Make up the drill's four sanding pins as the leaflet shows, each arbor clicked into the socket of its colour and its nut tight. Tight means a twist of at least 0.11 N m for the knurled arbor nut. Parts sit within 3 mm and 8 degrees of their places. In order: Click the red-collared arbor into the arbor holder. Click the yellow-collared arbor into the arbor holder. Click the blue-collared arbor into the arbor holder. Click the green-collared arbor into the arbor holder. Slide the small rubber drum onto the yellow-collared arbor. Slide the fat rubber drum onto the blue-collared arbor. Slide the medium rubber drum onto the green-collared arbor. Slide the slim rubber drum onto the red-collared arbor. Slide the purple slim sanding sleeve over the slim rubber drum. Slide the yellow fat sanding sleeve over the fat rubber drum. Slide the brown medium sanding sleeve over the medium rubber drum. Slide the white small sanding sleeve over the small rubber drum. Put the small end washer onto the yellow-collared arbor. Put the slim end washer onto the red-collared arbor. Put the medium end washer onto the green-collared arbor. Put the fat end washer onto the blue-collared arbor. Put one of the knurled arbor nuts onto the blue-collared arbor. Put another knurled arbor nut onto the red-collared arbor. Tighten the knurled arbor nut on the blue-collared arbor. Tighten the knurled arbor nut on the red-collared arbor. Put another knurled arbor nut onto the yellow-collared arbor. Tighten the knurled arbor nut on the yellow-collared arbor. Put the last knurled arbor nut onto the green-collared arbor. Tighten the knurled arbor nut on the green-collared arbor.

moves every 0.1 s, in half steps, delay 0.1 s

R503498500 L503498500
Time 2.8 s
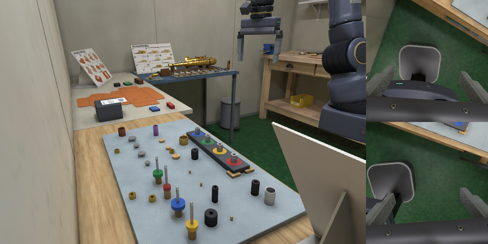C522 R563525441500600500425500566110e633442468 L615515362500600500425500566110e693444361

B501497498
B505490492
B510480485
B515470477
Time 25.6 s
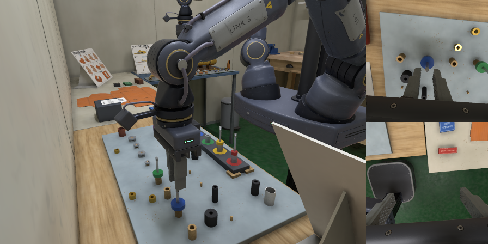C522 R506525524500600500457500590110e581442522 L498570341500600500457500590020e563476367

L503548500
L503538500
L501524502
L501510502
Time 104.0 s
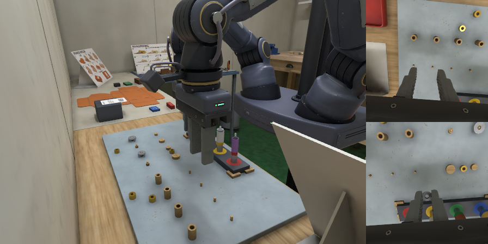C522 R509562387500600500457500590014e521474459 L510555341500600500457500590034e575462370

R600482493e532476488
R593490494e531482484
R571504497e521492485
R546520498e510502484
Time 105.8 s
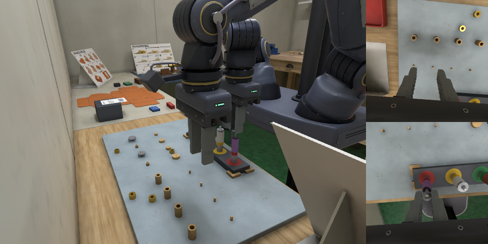C522 R536562385500600500457500590014e529469455 L510555340500600500457500590034e575462370

R501512502
R501512502
R501514502
R500514503
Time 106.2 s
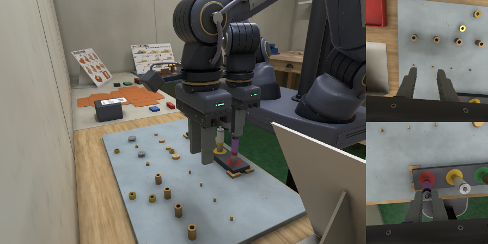C522 R536564385500600500457500590014e529470454 L510555340500600500457500590034e575462370

R500512503
R501508502
hold
hold
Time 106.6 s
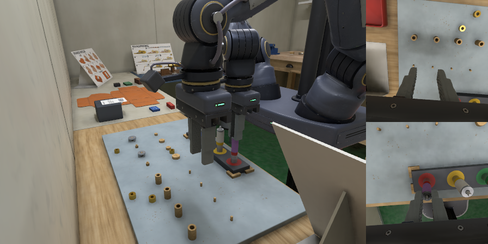C522 R536567385500600500457500590014e529471453 L510555340500600500457500590034e575462370

R501500502500500500523
hold
hold
hold
hold
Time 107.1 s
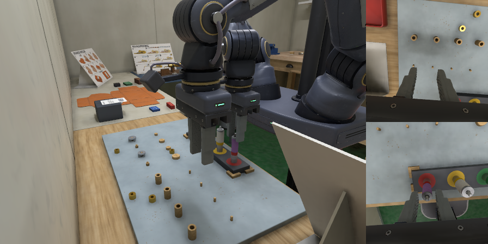C522 R536567385500600500457500590036e529471453 L510555340500600500457500590034e575462370

hold
R500494503
R497478505
R490460506
R468454512
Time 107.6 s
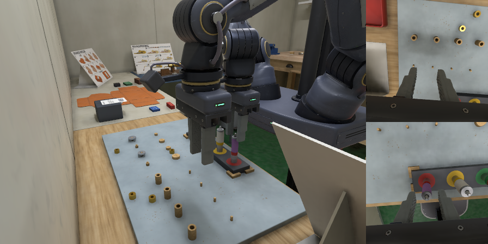C522 R536565385500600500457500590037e529470454 L510555340500600500457500590034e575462370

R442460518
R419474525
R409492529e464514531
R403508531e461522528
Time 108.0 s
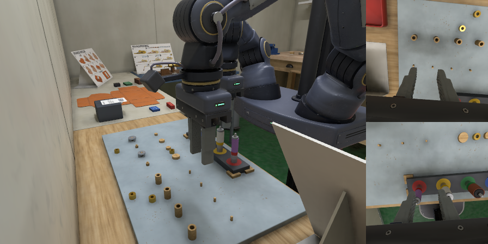C522 R524557388500600500457500590037e526468460 L510555340500600500457500590034e575462370

R403518531e463526521
R406524529e466530516
R406530529e465534514
R409536529e465538512
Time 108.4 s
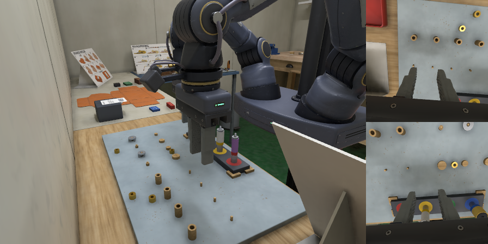C522 R503561394501600500457500590037e518473465 L510555340500600500457500590034e575462370

R410536528e467542508
R410542528500502503500e467546505
R413546528
R422548523498500501500
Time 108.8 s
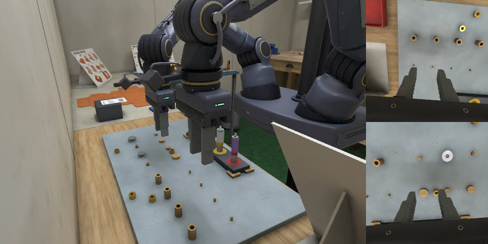C522 R483569399500600500457500590037e511482467 L510555341500600500457500590034e575462370

R433550521
R455546515
R478536508
R493520504
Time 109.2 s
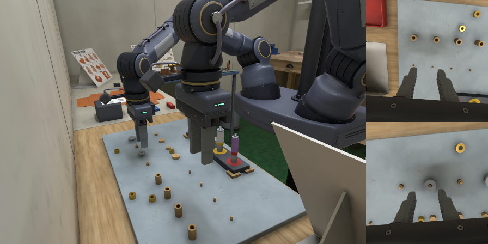C522 R469580403500600500457500590037e506492467 L510555341500600500457500590034e575462370

hold
hold
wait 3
R503498500
hold
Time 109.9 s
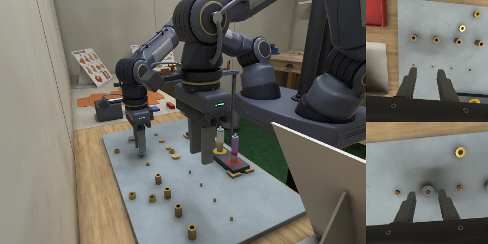C522 R468582404500600500457500590037e505494466 L510555341500600500457500590034e575462370

R503498500
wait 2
R501512504
R501526507
R502526506
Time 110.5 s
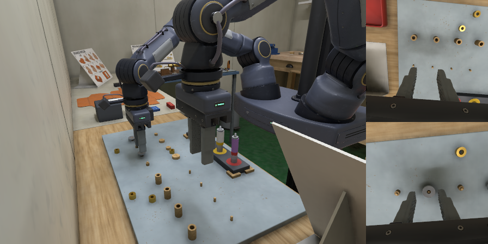C522 R468583404500600500457500590037e505494466 L510555341500600500457500590034e575462370

R503516503
R501508502
hold
R501498502
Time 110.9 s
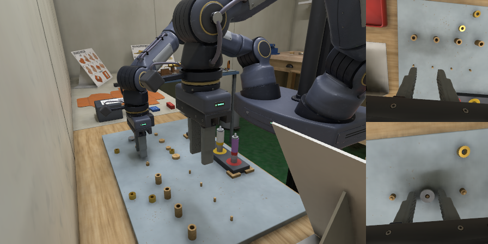C522 R468588404500600500457500590037e504496466 L510555341500600500457500590034e575462370

hold
R501498502500500500463 L501498502500500500495
R501498502
hold
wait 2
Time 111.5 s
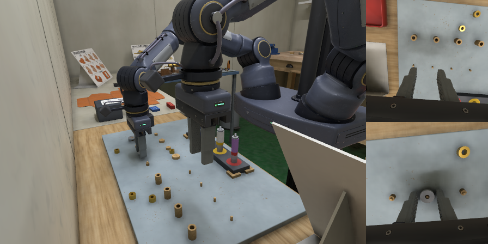C522 R468588404500600500457500590025e504496466 L510554341500600500457500590034e575462370

hold
hold
hold
R501494502 L500496503
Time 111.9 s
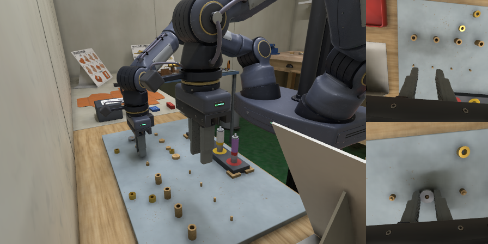C522 R468588404500600500457500590023e504496466 L510554341500600500457500590029e575462370

R504476502 L492492507
R511454504 L481488511
R536442508 L460502518
R561442516 L447524525
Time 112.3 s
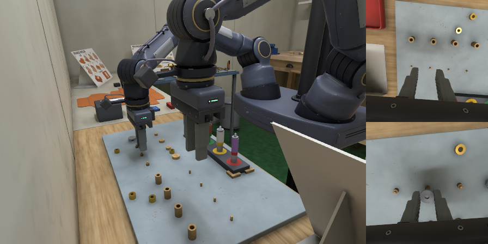C522 R470581404500600500457500590023e505493467 L507553342500600500457500590029e574463371

R584444520e524434534 L437548528
R596446523e529434536 L434560528
R600450524e533436532 L437568528
R605454523e538438528 L443572526
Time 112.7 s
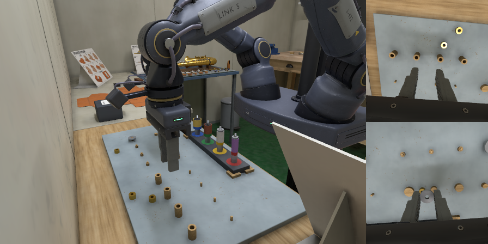C522 R488570409499600500457500590023e511478474 L493564348501600500457500590029e562473372

R606460525e538446525 L456574519
R607464523e538450523 L468574515
R602474523e536460517 L481562509
R588486519 L493544504
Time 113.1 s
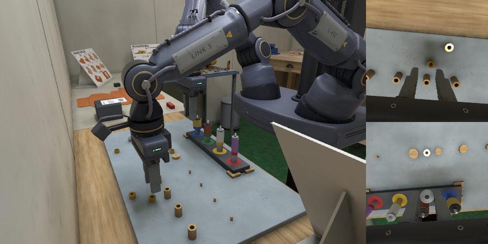C522 R510562414499600500457500590023e519465481 L484580351501600500457500590029e552487374

R560506514 L498520501
R533520508 L501504502
R514518504
R506506500
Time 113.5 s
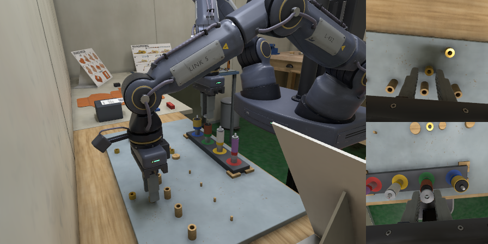C522 R521564416500600500457500590023e524460481 L483584352500600500457500590029e550491374

hold
hold
R501504502
R501510502
R501514502
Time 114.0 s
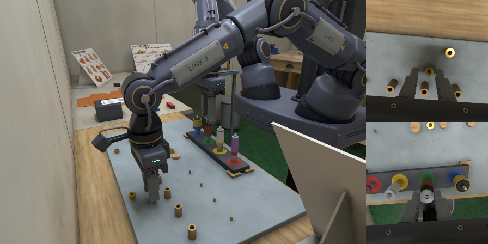C522 R521564416500600500457500590023e524461481 L483584352500600500457500590029e550491374

R500514500
R501514502
R501514502
R503512500
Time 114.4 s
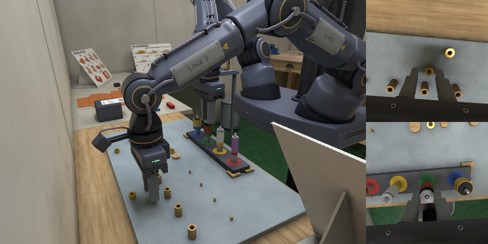C522 R521567416500600500457500590023e523462479 L483584351500600500457500590029e550491374

R503508500
hold
R501500502
hold
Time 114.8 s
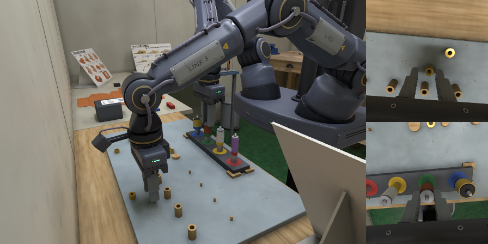C522 R521569416500600500457500590023e522463478 L483584351500600500457500590029e550491374

hold
R501500502500500500519
hold
hold
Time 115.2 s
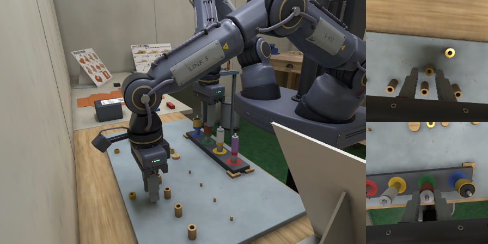C522 R521569416500600500457500590023e522463478 L483584351500600500457500590029e550491374

hold
hold
hold
R501488502
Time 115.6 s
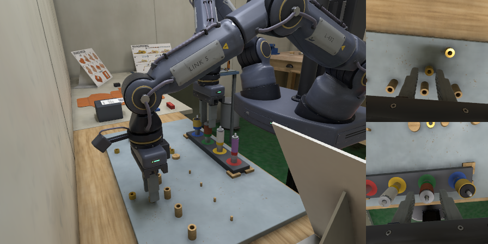C522 R521570416500600500457500590042e522463478 L483584351500600500457500590029e550491374

R497466503
R478456506
R448464513
R419480520 L501500502
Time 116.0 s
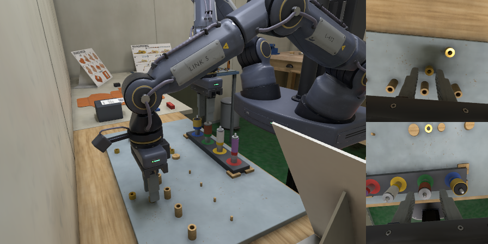C522 R518563417500600500457500590042e523461481 L483584351500600500457500590029e550491374

R405496524
R396508526e462532520
R392516528
R394524528
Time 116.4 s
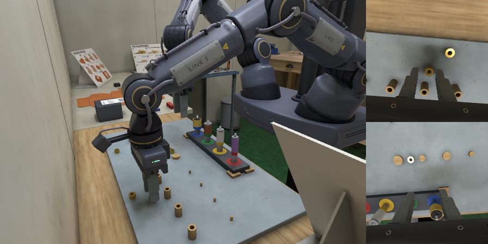C522 R496563422500600500457500590042e518464487 L483584352500600500457500590029e550491374

R394528528
R399532524
R399536524
R405540524
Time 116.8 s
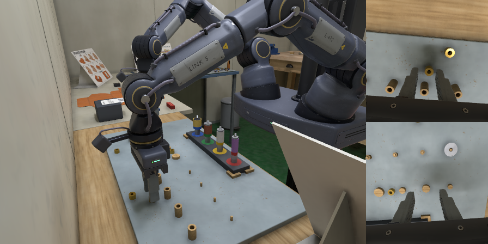C522 R474570427500600500457500590042e510474488 L483584352500600500457500590029e550491374

R410544525
R431546518
R461544510
R483532504
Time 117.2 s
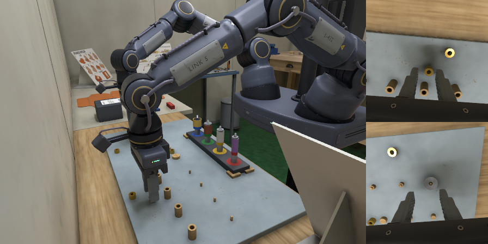C522 R456579431501600500457500590042e503486486 L483585352500600500457500590029e550491374

R496514501
hold
hold
hold
R501512502e494516502
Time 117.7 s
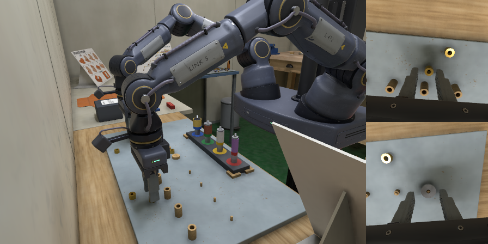C522 R455583432500600500457500590042e501489485 L483584352500600500457500590029e550491374

R501526504
R502526506
R501514502
R503506500
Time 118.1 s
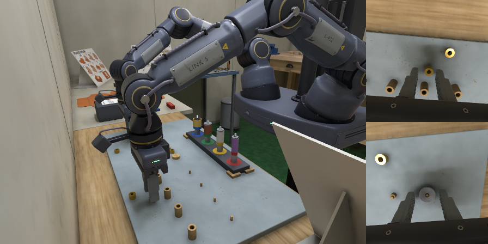C522 R455587432500600500457500590042e500492486 L483585352500600500457500590029e550491374

hold
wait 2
R501498502500500500460
R501498502500500500460
R503498500500500500460
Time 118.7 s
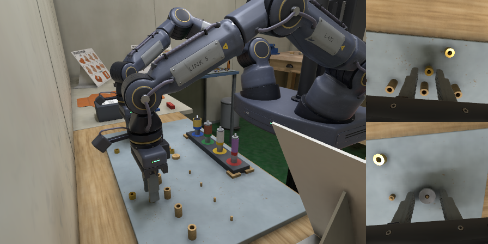C522 R455588432500600500457500590042e500492486 L483584352500600500457500590029e550491374

R503498500
R503498500500500500468
hold
R503488500
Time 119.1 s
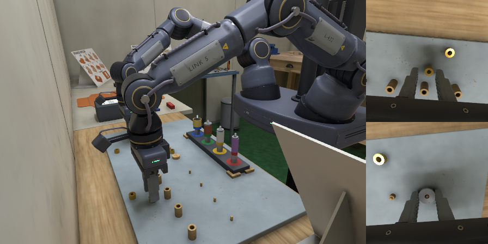C522 R455588432500600500457500590027e500492486 L483584352500600500457500590029e550491374

R506468500
R521450500
R547438499
R568438499
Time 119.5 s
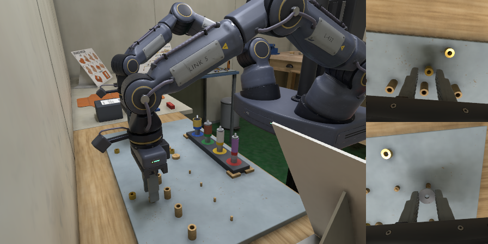C522 R458580432500600500457500590027e502488487 L483584352500600500457500590029e550491374

R582442500
R591452501
R597456499e535448520
R597462499
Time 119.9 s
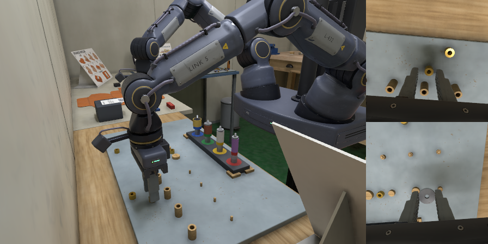C522 R475569432499600500457500590027e510474491 L483584352500600500457500590029e550491374

R601468500
R602472499
R601476500
R595484500
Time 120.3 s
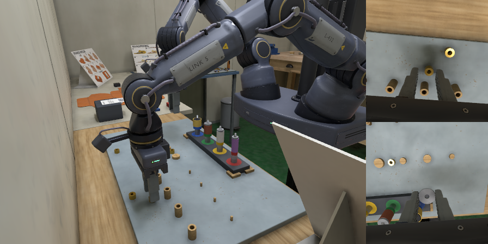C522 R496562432500600500457500590027e518463495 L483584352500600500457500590029e550491374

R585494501
R564508500
R540520500
R520522501
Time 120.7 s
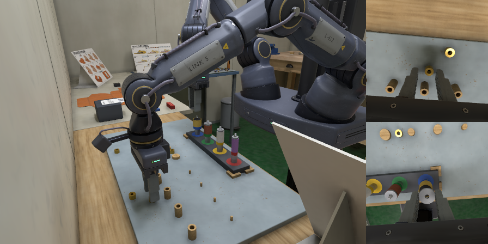C522 R512563432500600500457500590027e525458495 L483584352500600500457500590029e550491374

Re489508496
R503502500
hold
hold
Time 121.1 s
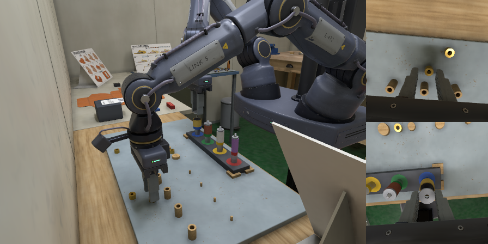C522 R514565432500600500457500590027e524458494 L483584352500600500457500590029e550491374

hold
R501504502
R501510502
R501514502
R500514500
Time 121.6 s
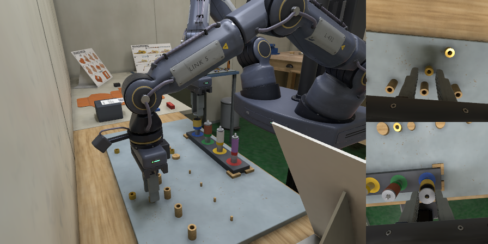C522 R514567432500600500457500590027e523459493 L483584352500600500457500590029e550491374

R502514499
R503512500
R501510502
R501508502
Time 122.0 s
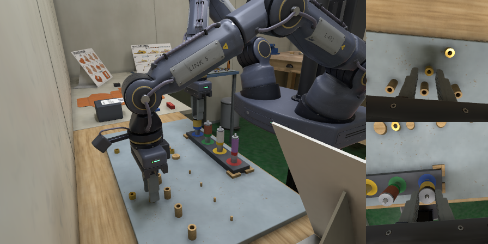C522 R514570432500600500457500590027e522460491 L483584352500600500457500590029e550491374

hold
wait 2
R503500500500500500515
hold
hold
